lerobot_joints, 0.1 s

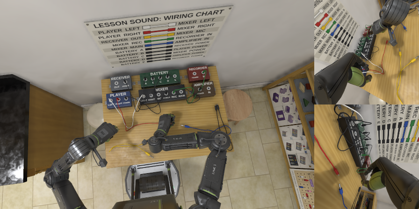R joints 75 33 -95 119 24 -115 60, 459 -195 967, 7 -67 -74, 100 7 3, 6, tips 15 32 125, 16 62 126, 7 44 74, -10 40 66, -21 39 60. L joints 52 38 -32 124 69 -95 12, 419 122 1075, 0 1 -100, -64 77 0, 6, tips 15 -32 124, 15 -62 125, 6 -44 74, -10 -40 66, -22 -39 60. Torso joints 467. Base. Camera 351 -94 1965, 21 -3 -98, -13 -99 0
{"right_j1.pos": 74.5, "right_j2.pos": 32.7, "right_j3.pos": -94.6, "right_j4.pos": 119.2, "right_j5.pos": 23.9, "right_j6.pos": -114.7, "right_j7.pos": 60.3, "right_grip.pos": 6, "right_thumb_x.pos": 14.9, "right_thumb_y.pos": 31.9, "right_thumb_z.pos": 124.6, "right_index_x.pos": 15.6, "right_index_y.pos": 61.9, "right_index_z.pos": 125.8, "right_middle_x.pos": 6.6, "right_middle_y.pos": 43.5, "right_middle_z.pos": 74.0, "right_ring_x.pos": -9.9, "right_ring_y.pos": 40.1, "right_ring_z.pos": 66.0, "right_little_x.pos": -21.2, "right_little_y.pos": 39.1, "right_little_z.pos": 59.6, "left_j1.pos": 52.4, "left_j2.pos": 38.1, "left_j3.pos": -32.1, "left_j4.pos": 124.0, "left_j5.pos": 69.2, "left_j6.pos": -95.5, "left_j7.pos": 12.3, "left_grip.pos": 6, "left_thumb_x.pos": 14.8, "left_thumb_y.pos": -32.0, "left_thumb_z.pos": 124.1, "left_index_x.pos": 15.3, "left_index_y.pos": -62.0, "left_index_z.pos": 125.4, "left_middle_x.pos": 6.1, "left_middle_y.pos": -44.0, "left_middle_z.pos": 74.3, "left_ring_x.pos": -9.6, "left_ring_y.pos": -40.4, "left_ring_z.pos": 66.4, "left_little_x.pos": -21.7, "left_little_y.pos": -38.8, "left_little_z.pos": 60.1, "t1.pos": 467.0, "forward.pos": 0.0, "left.pos": 0.0, "turn_left.pos": 0.0}

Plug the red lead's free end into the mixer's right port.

{"right_j1.pos": 80.3, "right_j2.pos": 23.4, "right_j3.pos": -107.2, "right_j4.pos": 109.8, "right_j5.pos": 31.4, "right_j6.pos": -114.8, "right_j7.pos": 71.3, "right_grip.pos": 6, "right_thumb_x.pos": 14.9, "right_thumb_y.pos": 31.8, "right_thumb_z.pos": 124.9, "right_index_x.pos": 15.5, "right_index_y.pos": 62.2, "right_index_z.pos": 125.9, "right_middle_x.pos": 6.6, "right_middle_y.pos": 43.5, "right_middle_z.pos": 74.1, "right_ring_x.pos": -10.0, "right_ring_y.pos": 40.1, "right_ring_z.pos": 66.1, "right_little_x.pos": -21.0, "right_little_y.pos": 39.0, "right_little_z.pos": 59.0, "left_j1.pos": 52.4, "left_j2.pos": 38.2, "left_j3.pos": -32.0, "left_j4.pos": 124.0, "left_j5.pos": 69.3, "left_j6.pos": -95.5, "left_j7.pos": 12.3, "left_grip.pos": 7, "left_thumb_x.pos": 14.4, "left_thumb_y.pos": -31.4, "left_thumb_z.pos": 124.2, "left_index_x.pos": 14.8, "left_index_y.pos": -62.2, "left_index_z.pos": 125.4, "left_middle_x.pos": 6.1, "left_middle_y.pos": -44.1, "left_middle_z.pos": 74.3, "left_ring_x.pos": -9.6, "left_ring_y.pos": -40.4, "left_ring_z.pos": 66.5, "left_little_x.pos": -21.5, "left_little_y.pos": -38.8, "left_little_z.pos": 60.1, "t1.pos": 466.8, "forward.pos": 0.0, "left.pos": 0.0, "turn_left.pos": 0.0}
